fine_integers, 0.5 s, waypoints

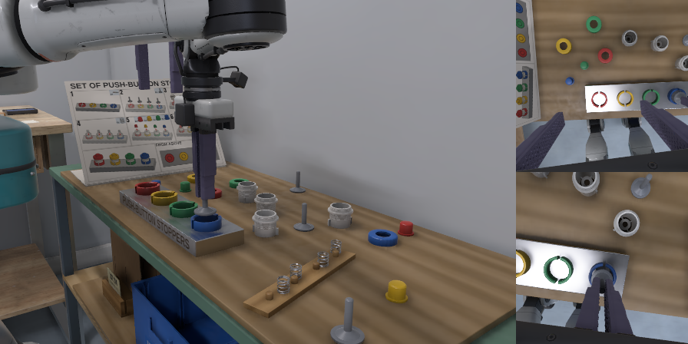R 375 -216 110, 0 0 -100, -10 -99 0, 8. L 439 37 281, 0 0 -100, 0 -100 0, 128. Base. Camera -78 -865 344, 65 72 -25, 75 -67 0
37513,-21603,10966,-31370,1572,-3,842,43877,3698,28143,31415,-4,3,12800,0,0,0

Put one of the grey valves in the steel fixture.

37655,-21695,9335,-31371,1575,-17,47,43884,3712,28141,31417,-2,0,12800,-5,1,0
